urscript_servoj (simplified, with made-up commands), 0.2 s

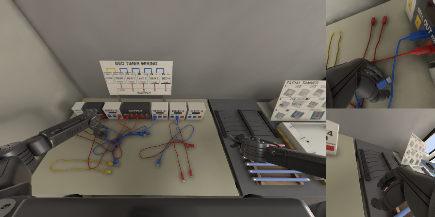R joints 78 87 -125 131 12 -65 124, 359 -379 133, 10 9 -99, 71 -71 0, 27, tips 13 19 104, 17 59 105, 3 59 105, -11 59 102, -23 62 91. L joints 42 56 -69 77 58 -66 146, 491 401 29, 34 -37 -86, 39 -78 49, 33, tips 13 -19 104, 18 -64 106, 4 -66 107, -11 -60 102, -23 -61 92. Torso joints 840. Base. Head 0 50. Camera 129 1 706, 64 0 -77, 0 -100 0
right: servoj([1.3680, 1.5216, -2.1731, 2.2895, 0.2126, -1.1265, 2.1618])
right: rq_move(168)
right: set_thumb([0.013, 0.019, 0.104])
right: set_index([0.017, 0.059, 0.105])
right: set_middle([0.003, 0.059, 0.105])
right: set_ring([-0.011, 0.059, 0.102])
right: set_little([-0.023, 0.062, 0.091])
left: servoj([0.7267, 0.9846, -1.2096, 1.3455, 1.0122, -1.1557, 2.5532])
left: rq_move(149)
left: set_thumb([0.013, -0.019, 0.104])
left: set_index([0.018, -0.064, 0.106])
left: set_middle([0.004, -0.066, 0.107])
left: set_ring([-0.011, -0.060, 0.102])
left: set_little([-0.023, -0.061, 0.092])
set_torso([0.840])
set_base([0.000, 0.000, 0.0000])
set_head([0.0010, 0.8782])

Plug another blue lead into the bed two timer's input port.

right: servoj([1.3686, 1.5224, -2.1727, 2.2894, 0.2138, -1.1259, 2.1605])
right: rq_move(167)
right: set_thumb([0.013, 0.020, 0.104])
right: set_index([0.017, 0.060, 0.106])
right: set_middle([0.003, 0.060, 0.105])
right: set_little([-0.023, 0.061, 0.092])
left: servoj([0.8501, 0.9059, -1.3176, 1.3617, 0.8806, -1.4306, 2.6616])
left: rq_move(163)
left: set_thumb([0.013, -0.020, 0.104])
left: set_index([0.018, -0.060, 0.106])
left: set_middle([0.004, -0.060, 0.106])
left: set_ring([-0.011, -0.059, 0.102])
set_base([0.000, 0.000, -0.0003])
set_head([0.0000, 0.8783])
